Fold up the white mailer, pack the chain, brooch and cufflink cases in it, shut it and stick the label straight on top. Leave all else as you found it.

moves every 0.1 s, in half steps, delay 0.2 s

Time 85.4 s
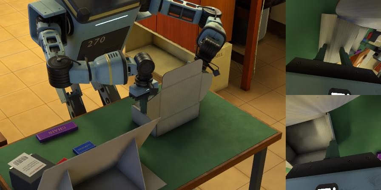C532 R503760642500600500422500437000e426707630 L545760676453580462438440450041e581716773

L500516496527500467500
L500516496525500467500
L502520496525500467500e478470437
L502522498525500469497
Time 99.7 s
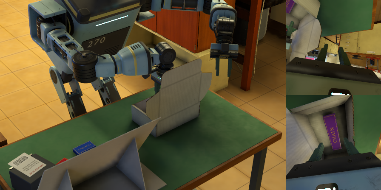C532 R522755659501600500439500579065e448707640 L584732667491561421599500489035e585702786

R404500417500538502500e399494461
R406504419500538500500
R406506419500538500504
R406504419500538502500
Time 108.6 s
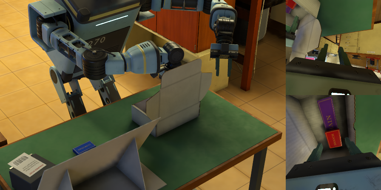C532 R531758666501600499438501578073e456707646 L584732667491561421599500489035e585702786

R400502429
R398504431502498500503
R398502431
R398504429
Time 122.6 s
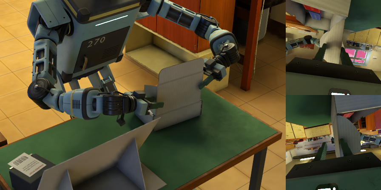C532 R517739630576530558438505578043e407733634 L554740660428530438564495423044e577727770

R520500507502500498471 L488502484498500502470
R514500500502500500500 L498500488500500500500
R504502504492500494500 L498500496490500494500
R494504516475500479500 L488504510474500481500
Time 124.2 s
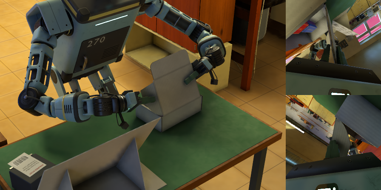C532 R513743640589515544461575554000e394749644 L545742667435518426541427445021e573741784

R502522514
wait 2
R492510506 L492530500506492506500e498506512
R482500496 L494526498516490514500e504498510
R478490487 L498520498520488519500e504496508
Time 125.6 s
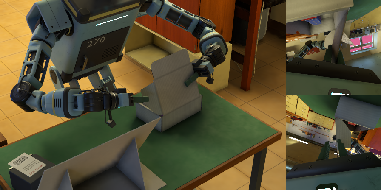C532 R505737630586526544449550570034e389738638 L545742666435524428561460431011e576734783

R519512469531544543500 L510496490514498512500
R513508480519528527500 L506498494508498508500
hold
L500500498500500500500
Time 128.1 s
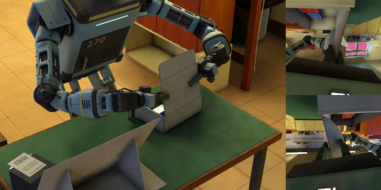C532 R524740644574526562432523570030e412739637 L548741664433525430566478429010e577732779

R510500500
hold
hold
hold
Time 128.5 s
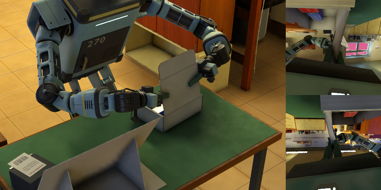C532 R526740644574525562433523571006e414739638 L548741664433525431566478428010e577732779

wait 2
R500502504494500494500 L492502502492500494500
R496504510488500488500 L488504506486502488500
R492506514484502484500 L484506512482502484500
R490508516482502482500 L482508514478502481500
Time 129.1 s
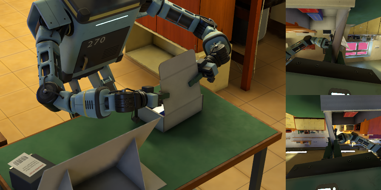C532 R526740644574525562433525570006e414739638 L548741664433525430566476429010e577733779

R488510518479500479500 L480510513477502479500
R488512518479500477500 L480512513475502477500
R490516518477500475500 L480512513475502477500
R490516516477500475500 L482514514475502477500
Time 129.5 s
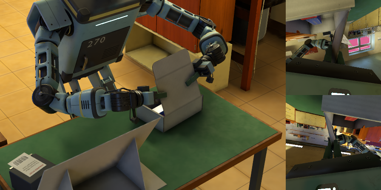C532 R523741646577524559438544565006e408743639 L545743667437524426561458433010e576735784

R490516516479502477500 L482514512475504477500e491516520
R492516514481502479500 L484514510477504479500
R494516512484500482500 L486512508480502481500
R496514510486500486500 L488510506482502486500
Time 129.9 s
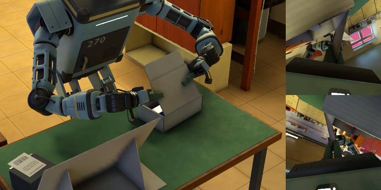C532 R520744649581520555447564555006e403748643 L543746670441521422553437443010e574738789

L490506504
hold
R502504502502500498500 L494500500498502498500
hold
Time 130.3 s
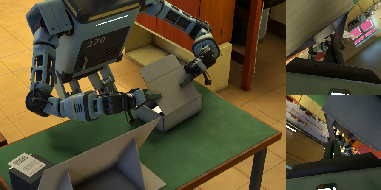C532 R519746651583518553454575548006e400751645 L541748671443519420546427450010e572741792

hold
hold
L494500502498504500513
L496502508498504500518
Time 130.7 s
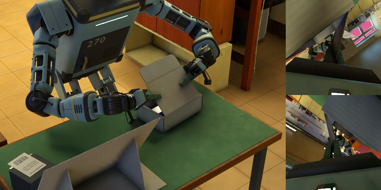C532 R519747651583517553454575548006e400751645 L541748671443520420545426450010e573741792

L509500520
L525496535
L535490545
R500502502 L537488549
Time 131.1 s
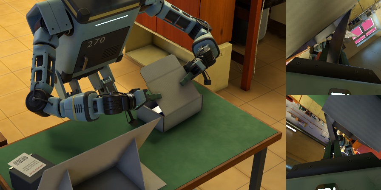C532 R519747651583517553454575548006e400751645 L541748673442519421544426450029e572741794

L543486555
L546480557502498500494
L533464539518490496500
L514448514534482493500
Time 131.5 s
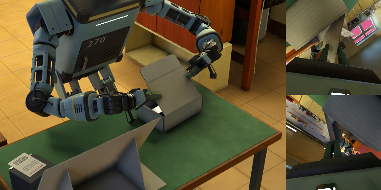C532 R519747651583517553454575548006e400751645 L549746684442519421544426450028e573738804

L502442498538478493492
L494448490538478493500
L488454486538480493500
L478458481538480493495
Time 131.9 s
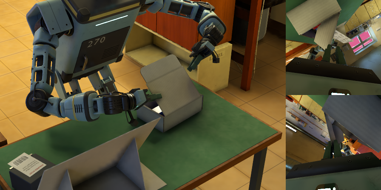C532 R519747651583517553454575548006e401751645 L553737689450534420547433442016e578722809

L453466467540478493500e520460409
L427474450542478491500
L412478442544478491500
L408480439544476491491
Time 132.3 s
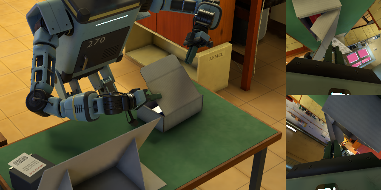C532 R519747651583517553454575548006e401751645 L547727685465561428554451432009e583713796

L406480439544476491500
L405482445544478491500e438430336
L415494466536482493500
L428508492524488495500
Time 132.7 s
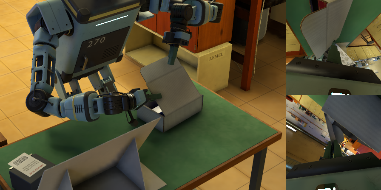C532 R519747651583517553454575548006e401751645 L528722671480583448563471428000e579702760

L446526517512494498500
L459538529
L473540527
L481536520
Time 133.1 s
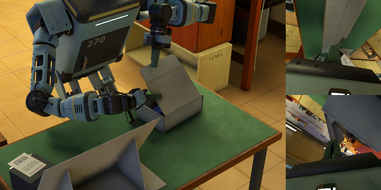C532 R519747651583517553454575548006e401751646 L513723667487592464569482430000e570695741

R502498498502502500500 L486540516
R502498498502502500500 L488546514
R502496498502502498500 L492548508
R502496498502502498500 L496546504502502502500
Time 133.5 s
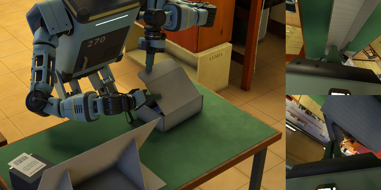C532 R519748652583517553454576547006e400751646 L507732672488592464569482430000e570699742

R502496498500502496500 L502546500
R500498498498502496500 L504548496
R500498500498502494500 L508548492
R500498500498502492500 L512546488
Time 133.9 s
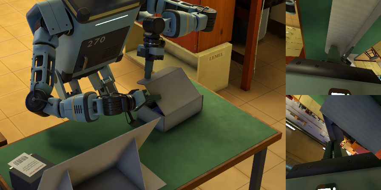C532 R519748652583517553456578545007e400752646 L507740673487592464569482430000e570704743

R498500502496502490500 L512542488
R496502504492502490500 L514540488
R496508506490500488500 L512536488
R494512506488498486500 L510532490
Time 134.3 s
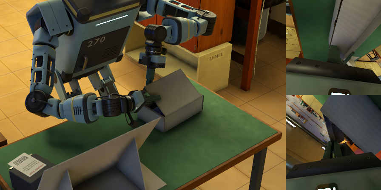C532 R518749652585515551461582541007e399754648 L508748671487593464569482430000e570709743

R494514508488498486500 L506528494
R494514508488498486500 L504524496
R494516508488498486500 L502522498e502502502
R494516510488496486500 L500518500e504502504
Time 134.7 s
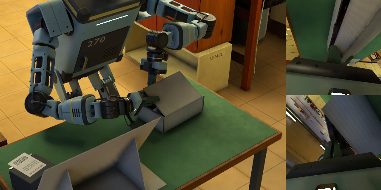C532 R518751652586512549468589534006e397757651 L510754670487593465569483430000e570712744

R496512508492496490500 L502510500
hold
hold
hold
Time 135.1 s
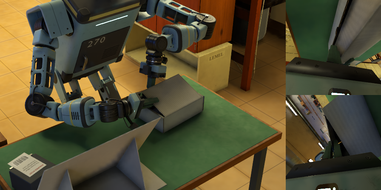C532 R517753653587508548478594524006e397760654 L509758671487593465569483430000e570713744

hold
L502476504
L500452512
L510424510
L526414503502502502500
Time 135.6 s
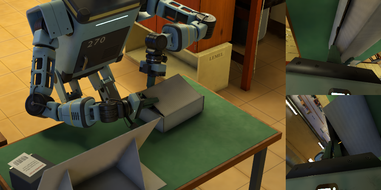C532 R517753653587508548478594524006e397760654 L509755672487593465569484430000e570713744

L552444497514506512500
L570486492525508523500
L552518493520504519500
R498506500502500500518 L522528497
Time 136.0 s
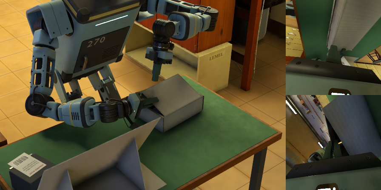C532 R517753654587508549478595524006e397760654 L516742673480594471568492427000e573705747

R498504500 L502520500
R494500496502500500521 L500508500
R476496487500498500500
R455498475
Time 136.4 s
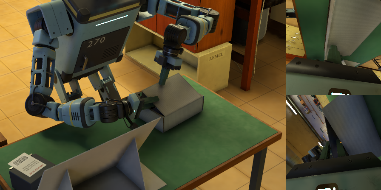C532 R517753653587507549478595524026e397760655 L521746672474594477567500426000e574708749

R431488458
R421470450502500502500 L500506500
R423452444508504506500 L496526504
R430444440518508510500 L492548508
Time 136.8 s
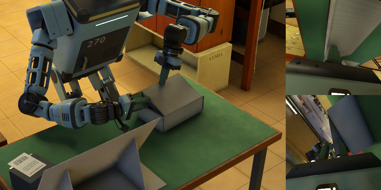C532 R506751647587508549478594524028e390758654 L521746672474594477567500426000e574708749

R430458436535516519500 L494554508
R428480432551524527503e424448490 L496550504500502500500
R424492430559528532500 L498540502
R422494426561528534500 L498530502
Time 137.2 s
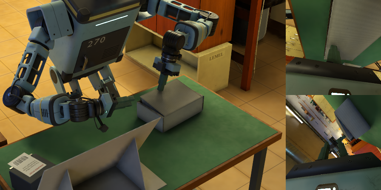C532 R490741633590509543471585544028e377750650 L520755673474594477567500426000e574713751

R422498428559528534500 L500498502
R422498428559528534500 L504466500500502498510
R420498428559528534500 L526450499500516494507
R420498428559528534500 L550454501500536490510
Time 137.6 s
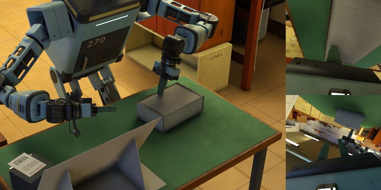C532 R473740618594516529467548581031e361737649 L520758674474594477567500426000e574715751

R420500430559528534503 L580462502500558486500
R420500430559528534500 L600470503500572482510
R420498430559528534500 L610474501501578480500
R418498430559528534500 L614474501501580480507
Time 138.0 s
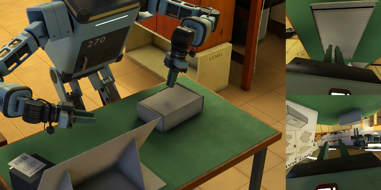C532 R456740602594529519480500598034e352722648 L533748674476596485540495408015e575709752

R416500430559528534500 L612472501501580480500
R418500432559528534500 L614474501501580480506
R424500438555526532500 L614474501501582478500
R435500446547522527503 L612474499501580480505
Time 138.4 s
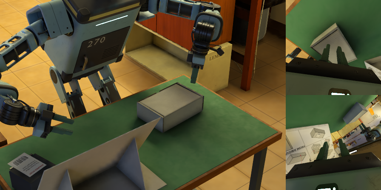C532 R440740588589542517501460592034e352714646 L554743675483598495489493401023e576702752

R463500469530514517500 L598476499500570482500
R488502492 L580482498500556484500
R500502500 L546488499500534490500
hold
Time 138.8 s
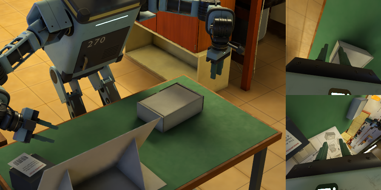C532 R427739577583552520524434571037e358714641 L579737675497600500433498426034e576696751

hold
hold
hold
hold
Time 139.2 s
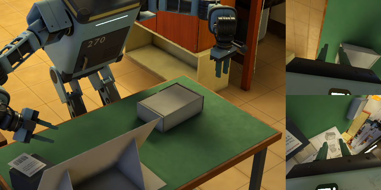C532 R427739578583552519524435572037e359714641 L583736675500600501426500433034e575695750

B500498500
B498494500
B496489500
B494483500
B493477500
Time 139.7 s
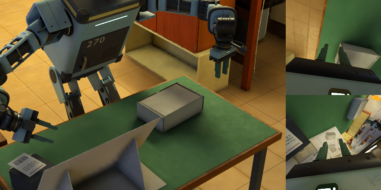C532 R426739577583552519524435572037e358715641 L582737675500600501426500433034e574695750

B492473500
B490469500
L500500500 B489466500
B488465500
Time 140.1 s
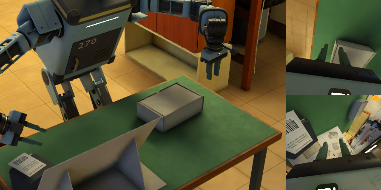C532 R415739573583552519524435572037e349715637 L571737671500600501426500433034e566695746

B488465500
B489465501
B489466501
B490468500
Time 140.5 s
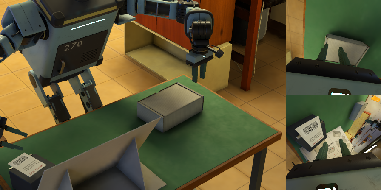C532 R400739568583552519524435572037e334715632 L556736665500600501426500433034e551695741

B491472500
B492476500
B494481500
B496487500
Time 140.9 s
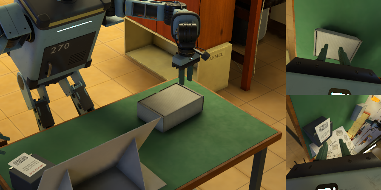C532 R389740563583552520524435572037e321715626 L544736661500600501426500433034e537695736

B498493500
hold
hold
hold
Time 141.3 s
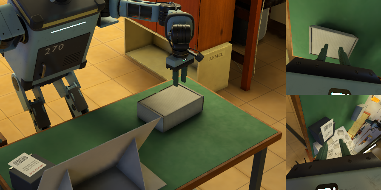C532 R382740560583552520524435572037e315715624 L538736658500600501426500433034e531695733

hold
hold
R498522510526508489500
R496542518555516477500
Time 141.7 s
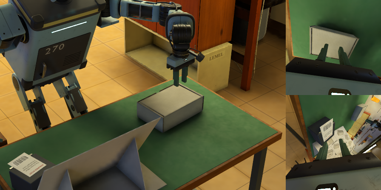C532 R383739561583552520524435572037e315715624 L539736658500600501426500433034e531695733

R491556522569520472500
R491556520571522472497
R498556518565518476500
R508552514555514479497
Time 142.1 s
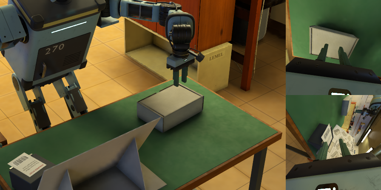C532 R382749564592529526518409538037e316721625 L539737658500600501426500433034e531695733

R524540511536508487500
R536528511518504492495
R542514511
R540506511502500500474
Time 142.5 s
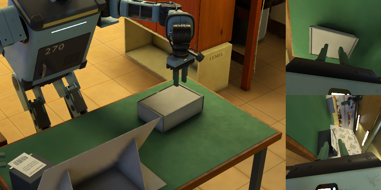C532 R384758567597508524507400503026e319731627 L539736658500600501426500433034e531695733

R524502505
hold
R502500500
hold
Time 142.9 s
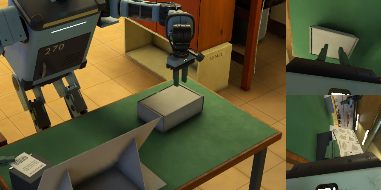C532 R391760569597507524507400501000e320733627 L539736658500600501426500433034e531695733

hold
R496484504 L494500502
R492468506 L488500504498498500500
R490452508 L490498506
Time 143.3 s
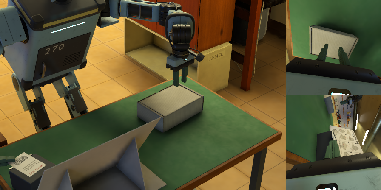C532 R391760569597507524507400501000e320733627 L539736658500600501426500432034e531695733

R494440508
R508428512498500500500 L500500500
R525428523
R555448550500502502500
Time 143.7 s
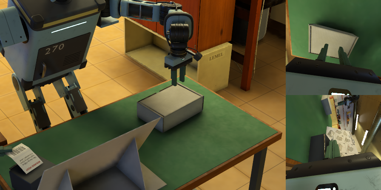C532 R390748570597507524507400501000e314728629 L537736659500600500427500432034e532695735

R580472572500504504500
R592488585500504504500
R594492585498506504500
R594494583498506504500
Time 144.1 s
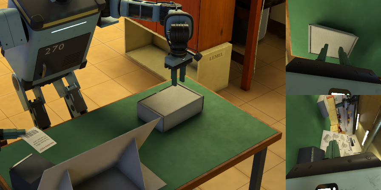C532 R403739582597509522509400502000e306719632 L537736659500600500427500432034e532695735

R594494583500504504500
R594494585500504504500
R592494583500506504500
R588492578
